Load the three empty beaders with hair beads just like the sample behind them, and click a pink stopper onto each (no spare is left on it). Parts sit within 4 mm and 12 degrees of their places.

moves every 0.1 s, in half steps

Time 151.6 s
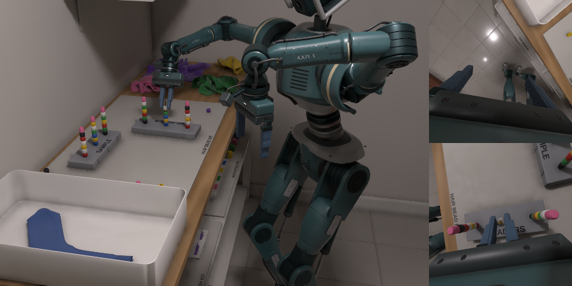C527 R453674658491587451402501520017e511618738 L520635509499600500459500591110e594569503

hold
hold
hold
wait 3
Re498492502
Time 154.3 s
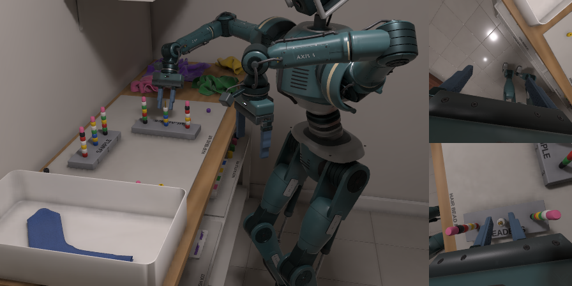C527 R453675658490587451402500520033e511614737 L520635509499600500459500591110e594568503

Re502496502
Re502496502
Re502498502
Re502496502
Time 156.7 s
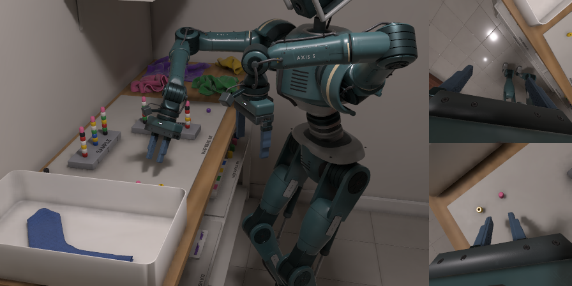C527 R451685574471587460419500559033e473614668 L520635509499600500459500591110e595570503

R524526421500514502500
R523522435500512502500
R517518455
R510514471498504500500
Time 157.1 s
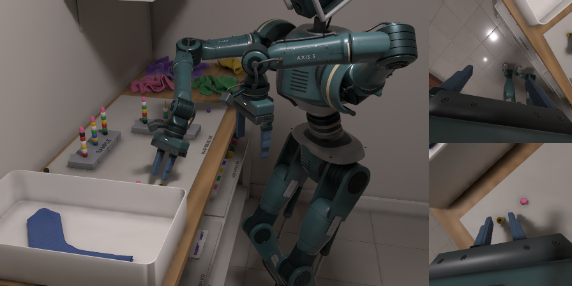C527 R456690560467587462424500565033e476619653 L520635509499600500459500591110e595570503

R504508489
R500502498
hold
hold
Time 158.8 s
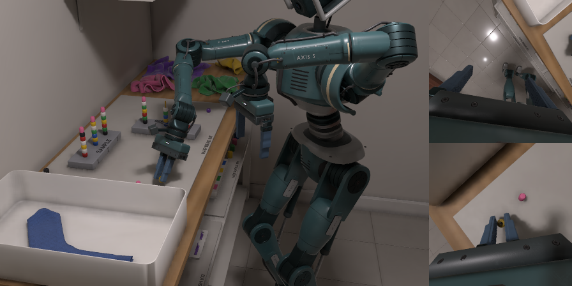C527 R457692565468587462423500564016e475620655 L520635509499600500459500591110e595570503

R505454589500488500500e485462597
R501454598500486500500e494464611
R502458602500484498500e503468615
R500460602500484498500e512468611
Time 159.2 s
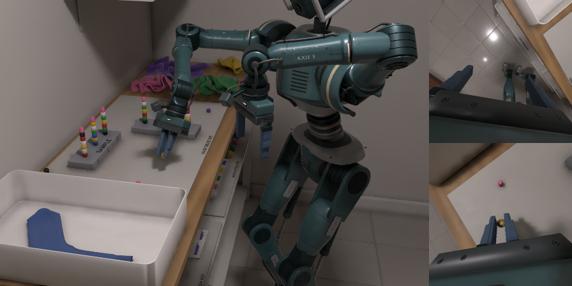C527 R457683587472586458417500555016e474612678 L520635510499600500459500591110e595570503

R500462602500484500500
R499462604500484500500
R499466604502486500500
R497464604502486500500
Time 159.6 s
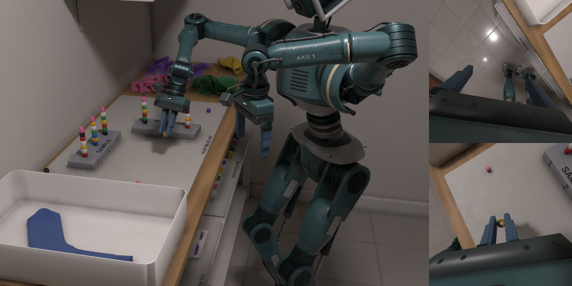C527 R457675609477586455411500546016e480608703 L520635510499600500459500591110e595570503

R497466606500484500500
R497466606500484500500
R497468606502486500500
R497470606502486500500
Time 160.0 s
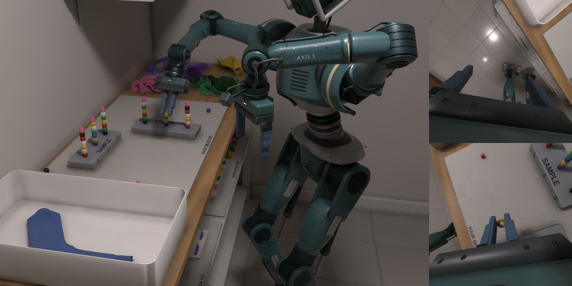C527 R456667632482586453406499535016e495609724 L520635510499600500459500591110e595570503

R497470606500486498500
R495472607500486498500
R493476605502484500500
R493482595502486500500
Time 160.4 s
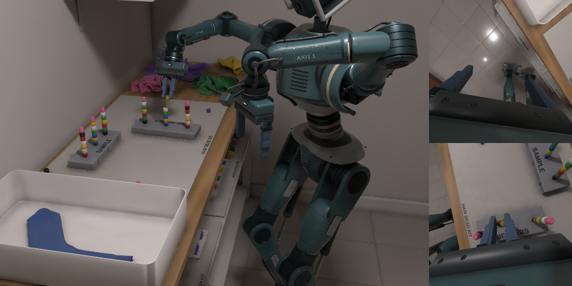C527 R455662653487586451403500526016e511613737 L520635510499600500459500591110e595570503

R495490576500490500500
R494502548500492500500
R494512521
R495512505502498500500
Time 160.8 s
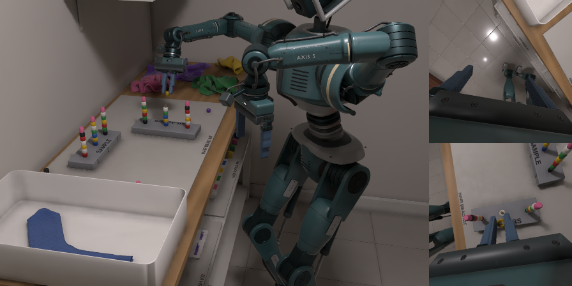C527 R454662664490586451402500520016e517615741 L520635509499600500459500591110e595570503

hold
hold
R500500500
R499500496
R493504476
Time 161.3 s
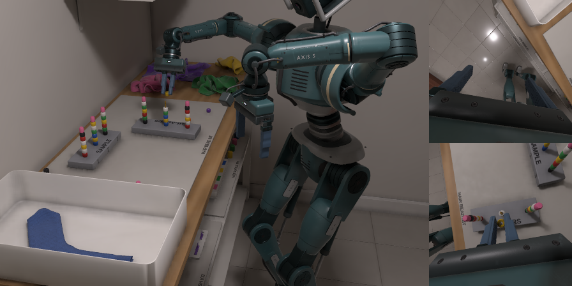C527 R454662663490587451402500520016e516615741 L520635510499600500459500591110e595570503

R488508459
R492510470
R498512489
R500518500
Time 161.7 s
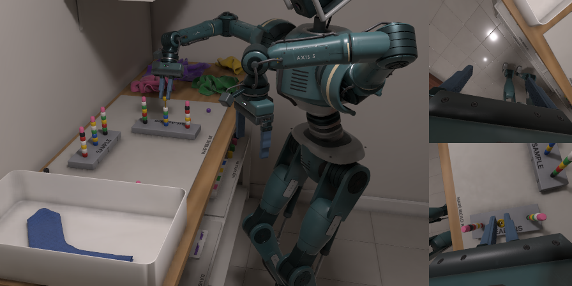C527 R452665658490587451402500520016e512614738 L520635509499600500459500591110e595570503

R500522500
R500524500
R500522500
R500518500
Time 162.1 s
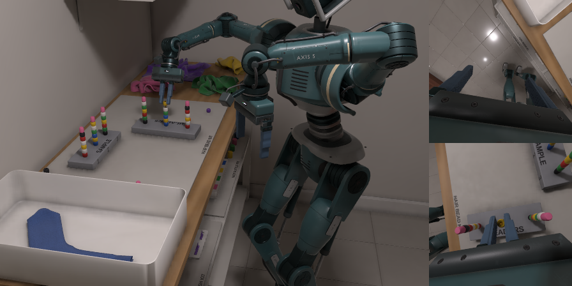C527 R453670658490587451402500520016e511614738 L520635509499600500459500591110e595570503

R500512500500500500517
R500506500
hold
hold
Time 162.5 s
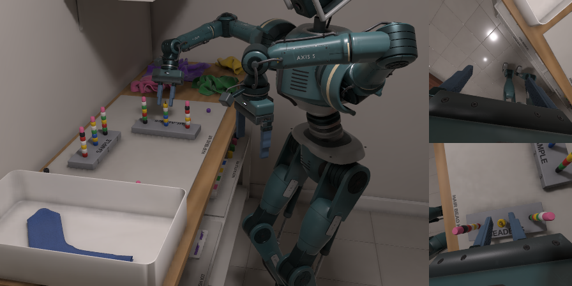C527 R453671658490587451402500520033e511615738 L520635509499600500459500591110e595570503

hold
hold
R498498481
R495498456500498500500e467486479 Le500500500
R490506427
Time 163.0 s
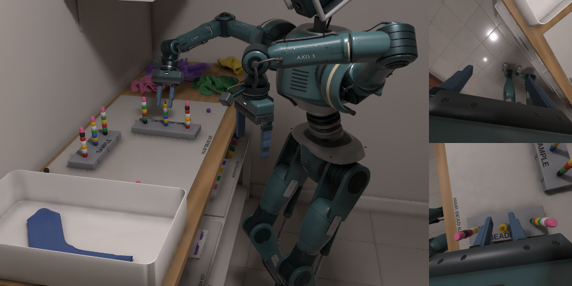C527 R452671653490587451402500519033e508613736 L520635510499600500459500591110e595570503

R486512405500498500500
R486520395500496498500
R486520397500496500500
R486520397e435486419
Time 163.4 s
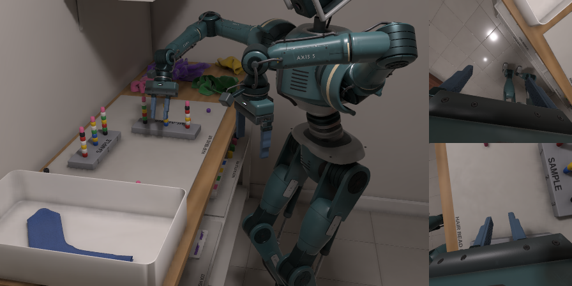C527 R449675632492587451401500517033e492610721 L520635509499600500459500591110e595570503

R486518395498498500500
R484518397498496500500
R484520397
R486522397500498502500
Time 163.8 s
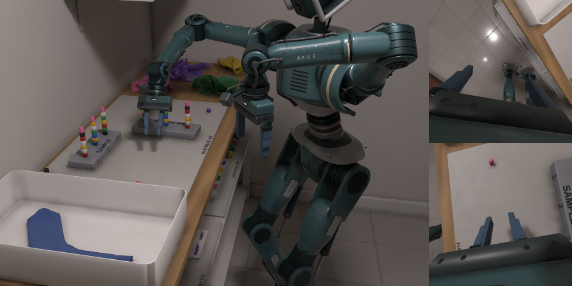C527 R446679609493587451401501515033e480609702 L520635509499600500459500591110e595570503

R486522397500496502500
R486522397500496500500
R484524399
R484524399500498502500
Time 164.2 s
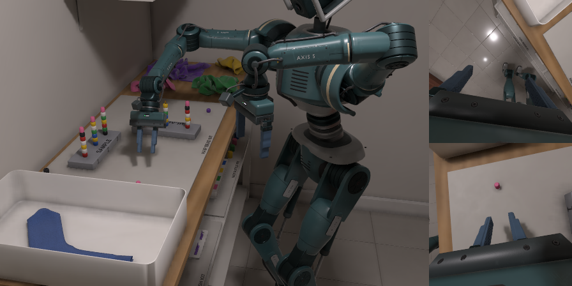C527 R443684586494587451401501512033e474613679 L520635509499600500459500591110e595570503

R485524401500496502500
R487522412
R490522429500498500500
R491516451
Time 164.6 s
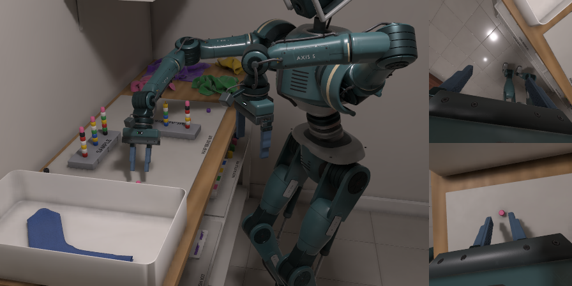C527 R440690567496587450400500510033e475620659 L520635509499600500459500591110e595570503

R493512472
R496506487
R499502496
hold
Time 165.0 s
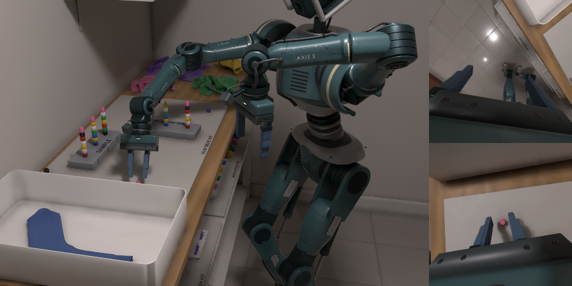C527 R440691563495587450400500510033e476622654 L520635509499600500459500591110e595570503

hold
R498520502
R496536501
R498532500
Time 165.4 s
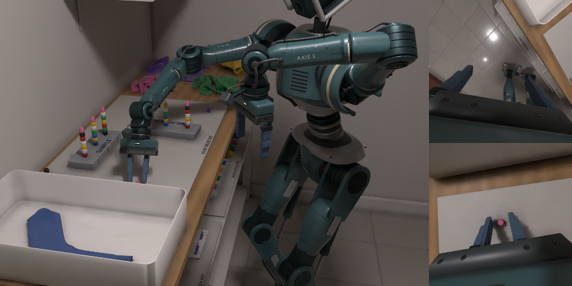C527 R439695563495587450400500510033e476625653 L520635509499600500459500591110e595570503

R500516500500500500474
hold
hold
hold
